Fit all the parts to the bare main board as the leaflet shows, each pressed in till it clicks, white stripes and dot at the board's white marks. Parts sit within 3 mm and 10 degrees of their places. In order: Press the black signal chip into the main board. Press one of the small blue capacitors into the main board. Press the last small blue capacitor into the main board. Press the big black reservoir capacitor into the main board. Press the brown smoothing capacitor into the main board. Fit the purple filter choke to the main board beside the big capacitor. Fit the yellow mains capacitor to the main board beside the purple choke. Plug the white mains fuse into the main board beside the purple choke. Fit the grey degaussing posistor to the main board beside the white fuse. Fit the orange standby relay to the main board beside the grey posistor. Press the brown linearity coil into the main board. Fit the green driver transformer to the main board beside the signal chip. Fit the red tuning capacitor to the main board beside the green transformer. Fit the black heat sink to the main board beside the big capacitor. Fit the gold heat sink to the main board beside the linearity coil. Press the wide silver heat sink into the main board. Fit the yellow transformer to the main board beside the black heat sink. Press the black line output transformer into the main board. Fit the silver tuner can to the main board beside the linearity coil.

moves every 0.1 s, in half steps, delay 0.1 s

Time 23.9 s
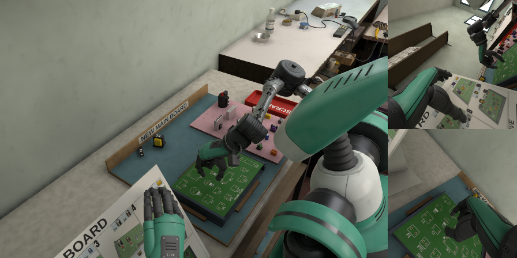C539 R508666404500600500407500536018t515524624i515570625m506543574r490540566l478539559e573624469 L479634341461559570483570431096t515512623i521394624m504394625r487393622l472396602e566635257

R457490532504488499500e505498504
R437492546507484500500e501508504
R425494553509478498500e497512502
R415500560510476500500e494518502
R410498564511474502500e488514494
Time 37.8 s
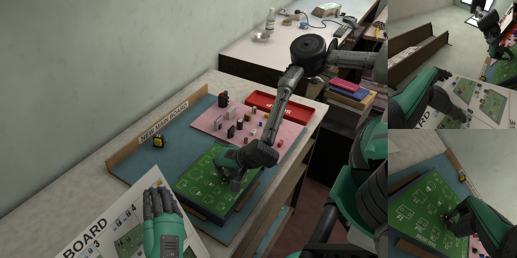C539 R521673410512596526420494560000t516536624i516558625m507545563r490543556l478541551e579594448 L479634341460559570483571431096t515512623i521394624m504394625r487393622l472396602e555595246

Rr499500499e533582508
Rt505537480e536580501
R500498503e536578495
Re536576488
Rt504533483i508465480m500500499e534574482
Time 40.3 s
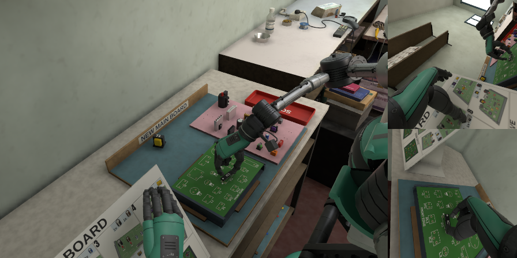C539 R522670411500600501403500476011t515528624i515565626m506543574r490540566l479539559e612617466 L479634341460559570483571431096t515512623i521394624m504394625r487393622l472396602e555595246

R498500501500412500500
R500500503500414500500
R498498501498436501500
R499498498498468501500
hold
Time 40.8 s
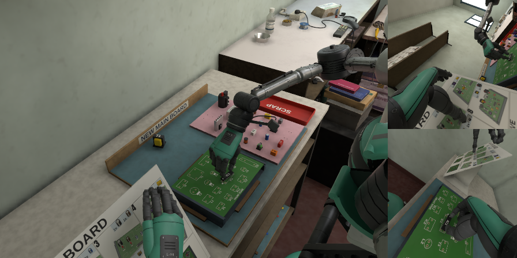C539 R521669411499600501439500421011t515528624i515565626m506543574r490540566l478539560e608610468 L479634341460559570483571431096t515512623i521394624m504394625r487393622l472396602e555595246

hold
R501500502
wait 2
R500496500500510500500t500499501i500501500
R500492500500522500500t500495501i500505500
R500492500499532498500t500495500
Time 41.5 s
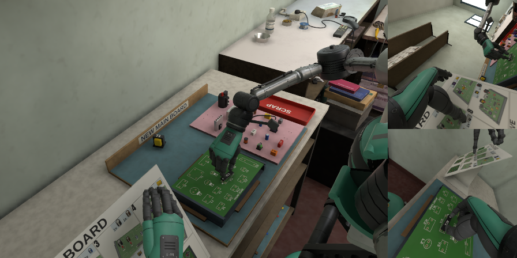C539 R521669411499600501437500423012t515528624i515566626m506543574r490540566l478539560e608610468 L479634341460559570483571431096t515512623i521394624m504394625r487393622l472396602e555595246

R500492500497536500500
R500492500498540501500
R502494499500540500500
R502494499500540500500
R500492500498540501500
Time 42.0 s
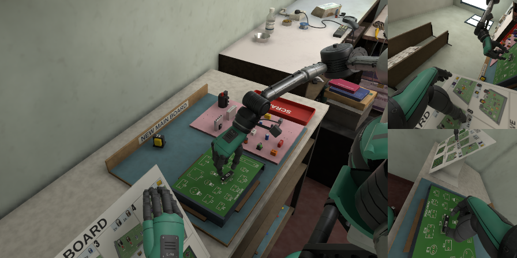C539 R521667411500600500415500448018t515523624i515570626m506543575r490540566l478539560e611610469 L479634341460559570483571431096t515512623i521394624m504394625r487393622l472396602e555595246

R500492500498540501500
R500494500500540500500
R502494499500540500500e498510494
R500492500500540500500
R500494500500540500500
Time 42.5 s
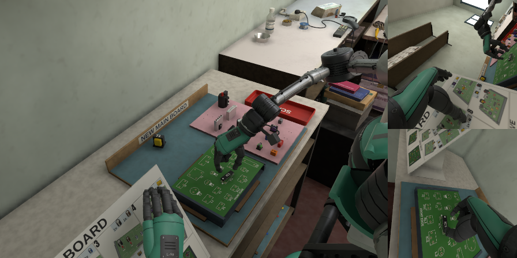C539 R521666411499600500402499482018t515523624i515570626m506543575r490540566l478539560e613613468 L479634341460559570483571431096t515512623i521394624m504394625r487393622l472396602e555595246

R502494499500540500500
R502494499501540502500
R500494500501540502500
R500498500500540500500e481512484
R501500502500540500500
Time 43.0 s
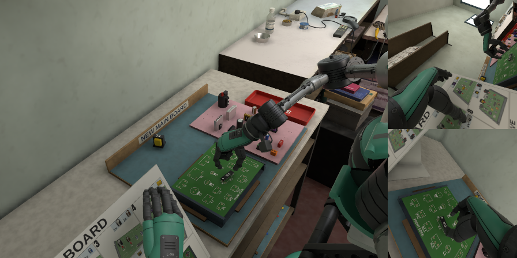C539 R521664411498600501402498518018t515523624i515570626m506543575r490540566l478539560e610617465 L479634341460559570483571431096t515512623i521394624m504394625r487393622l472396602e555595246

R501504502500540500500
R501506502500540500500
R500506500501540502500
R502506499501540502500
R502506499500540500500e473514473
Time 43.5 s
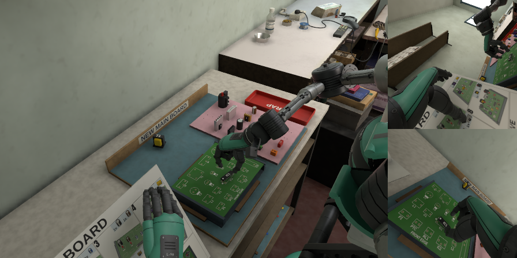C539 R522666411497600501414497552018t515523624i515570626m506543575r490540566l478539560e605621460 L479634341460559570483571431096t515512623i521394624m504394625r487393622l472396602e555595246

R500506500500538500500
R500508500502530499500
R500510500502520499500
hold
hold
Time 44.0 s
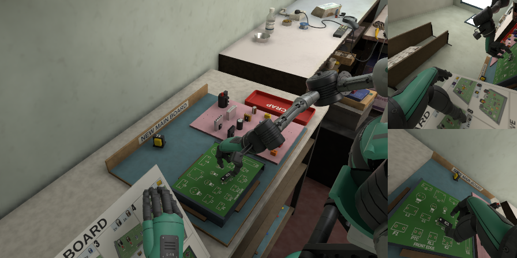C539 R522668411497600502431496572018t515523624i515570626m506543575r490540566l478539560e600625454 L479634341460559570483571431096t515512623i521394624m504394625r487393622l472396602e555595246

R500500500500500500500
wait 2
R502512499502500499500t500502500i500497499
R502526499504502499500t501509499i501490498m500500498r500500498l501501499
R502530499t500502500i500497500m500500499r500500499l501500500
R500522500t501510498i501491498m500500498r500500498l500500498
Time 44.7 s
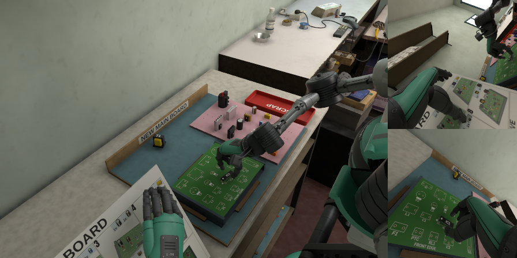C539 R522670411498600504431496573015t515526624i515567625m506543574r490540566l479539560e600626452 L479634341460559570483571431096t515512623i521394624m504394625r487393622l472396602e555595246

R500512500t499497501i499504501m500500501r500500501l500500501
hold
Rl500500501
hold
Rt500504500i500497500
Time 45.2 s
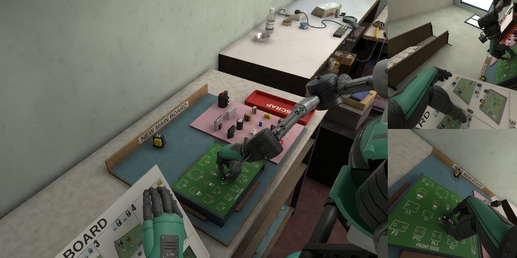C539 R522673411498600504432495573014t515526625i515567625m506543574r490540566l478539560e600627452 L479634341460559570483571431096t515512623i521394624m504394625r487393622l472396602e555595246

Rt500507500i500495500
Ri500495500
Rt500505500i500495500
Rt500503499i500497499
Rt501509497i501491497m500500498r500500498l501500498
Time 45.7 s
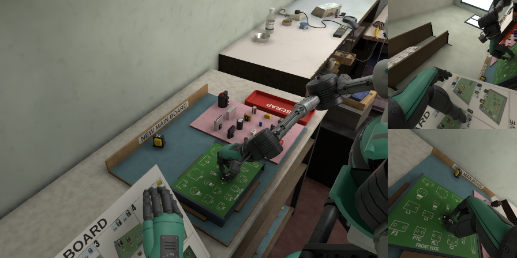C539 R522673411498600504432495573004t515533625i515562626m506543574r490540566l478539560e600627452 L479634341460559570483571431096t515512623i521394624m504394625r487393622l472396602e555595246

Rt500502499i500498499m500501500r500499500l501500500
Rt501506499i501494499m500500499r500500499l500500499
Rt501512497i502488497m500500497r500500497l500501498
Rt502517494i503484494l501500497
Rt501515495i502485495m500500497l501501497
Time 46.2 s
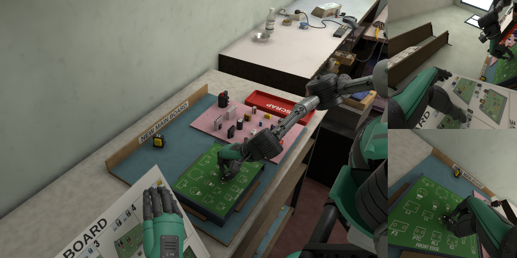C539 R522673411498600504432495573001t515535624i516559625m506544572r490540564l478539558e600627452 L479634341460559570483571431096t515512623i521394624m504394625r487393622l472396602e555595246

Ri502486495m500500497r500500497l501501498
R500496500t501516495i502485495m500500497l500500498
R500494500500498500500t502516494i503484494m500500497r500500497l500500498
R500494500500490500500m500500497r500501497l500500498
R503498500497482500500m500500497l500501498
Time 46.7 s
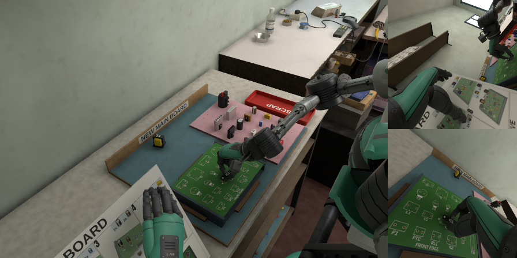C539 R522673411498600504431495572001t515536624i516559625m506544567r490540560l479540554e600627452 L479634341460559570483571431096t515512623i521394624m504394625r487393622l472396602e555595246

R503500500497478500500
R503500500497478500500m500500497r500501498l500501498e513486520
hold
R500498500500494500500
Rm500501499r499501499l500501499
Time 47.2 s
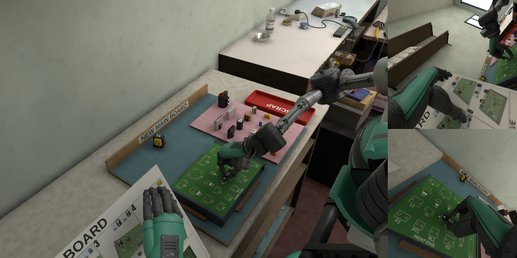C539 R522673411498600502421497561001t515536624i516559625m507544563r490541557l478541551e603625456 L479634341460559570483571431096t515512623i521394624m504394625r487393622l472396602e555595246

hold
hold
R500502500502504503500
R502502499505508506500
R502504499
R502504499
